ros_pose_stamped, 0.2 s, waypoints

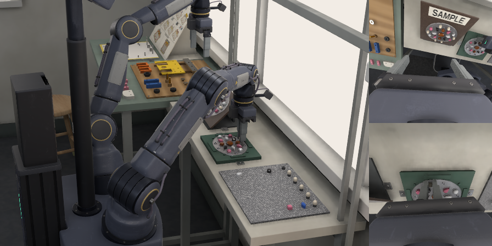R 531 70 26, 0 -1 -100, -6 -100 1, 10. L 491 351 258, 0 0 -100, 0 -100 0, 110. Base. Camera -297 -1476 857, 34 85 -41, 93 -37 1
right_pose: {position: {x: 0.5309, y: 0.0703, z: 0.0263}, orientation: {x: 1.000, y: -0.030, z: 0.000, w: 0.003}}
right_gripper: {position: 0.0102}
left_pose: {position: {x: 0.4914, y: 0.3514, z: 0.2584}, orientation: {x: 1.000, y: 0.000, z: -0.001, w: 0.001}}
left_gripper: {position: 0.1100}
base: {forward: 0.0000, left: 0.0000, turn_left: 0.000}

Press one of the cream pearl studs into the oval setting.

right_pose: {position: {x: 0.5311, y: 0.0696, z: 0.0240}, orientation: {x: 1.000, y: -0.030, z: 0.000, w: 0.002}}
right_gripper: {position: 0.0003}
left_pose: {position: {x: 0.4914, y: 0.3516, z: 0.2584}, orientation: {x: 1.000, y: 0.000, z: -0.001, w: 0.000}}
base: {forward: 0.0002, left: 0.0000, turn_left: 0.000}
